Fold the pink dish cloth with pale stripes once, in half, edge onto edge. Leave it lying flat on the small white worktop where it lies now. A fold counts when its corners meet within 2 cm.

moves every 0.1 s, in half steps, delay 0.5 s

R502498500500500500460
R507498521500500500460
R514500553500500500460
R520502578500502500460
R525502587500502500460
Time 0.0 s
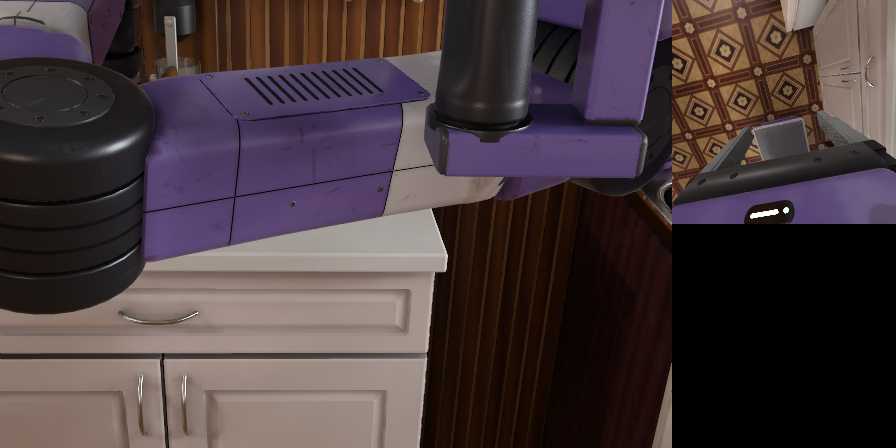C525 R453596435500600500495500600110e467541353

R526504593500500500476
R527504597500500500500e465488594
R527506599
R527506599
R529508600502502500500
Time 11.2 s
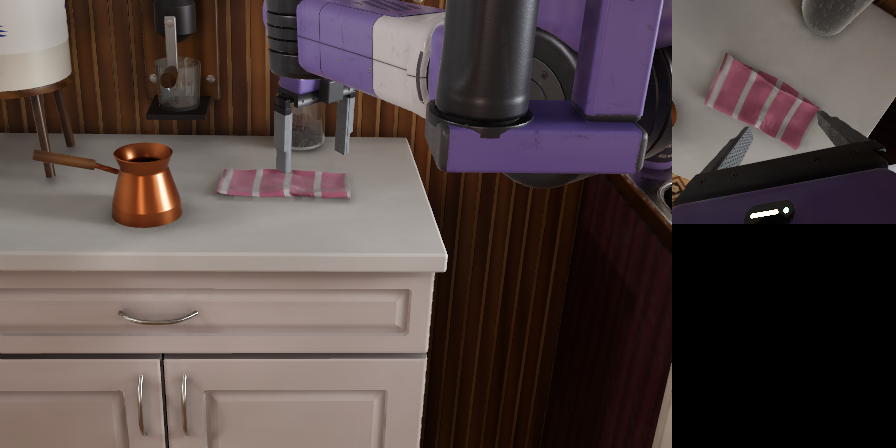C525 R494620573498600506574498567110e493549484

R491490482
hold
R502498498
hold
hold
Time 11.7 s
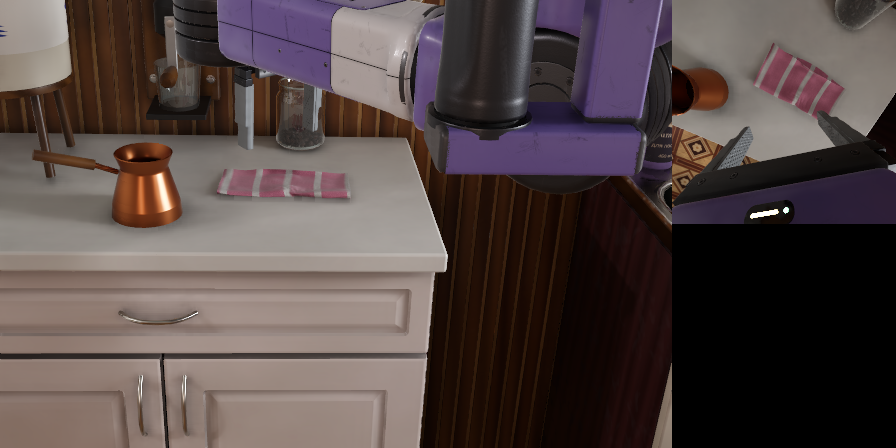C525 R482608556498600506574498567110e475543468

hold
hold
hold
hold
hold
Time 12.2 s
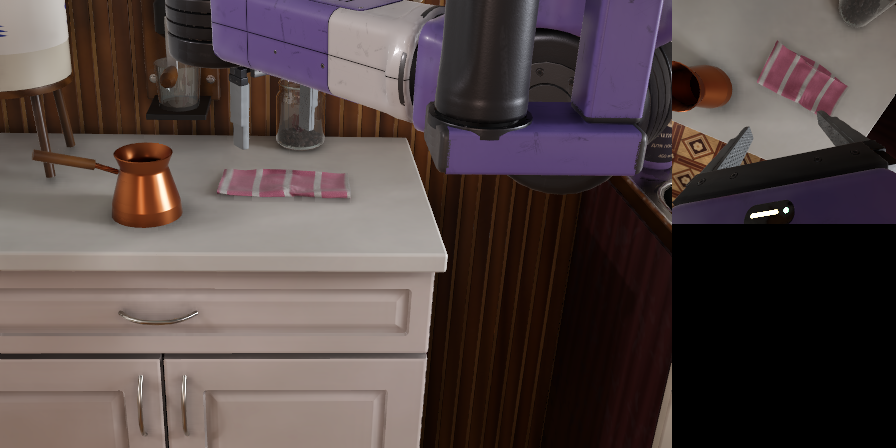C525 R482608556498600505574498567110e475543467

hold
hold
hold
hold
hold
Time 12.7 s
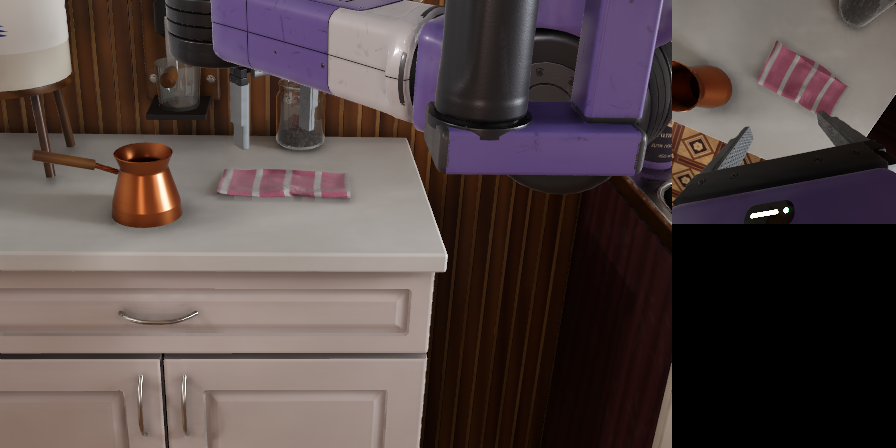C525 R482608556498600505574498567110e475543468

done
